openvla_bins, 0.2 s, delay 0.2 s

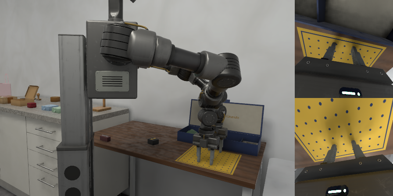R 268 292 1002, -1 99 12, 85 7 -52, 48. L 362 275 1156, -2 99 12, 86 8 -51, 48. Base. Camera 420, 2 -99 -12

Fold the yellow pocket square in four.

127 128 126 128 128 128 111 127 128 126 128 128 128 112 128 128 128
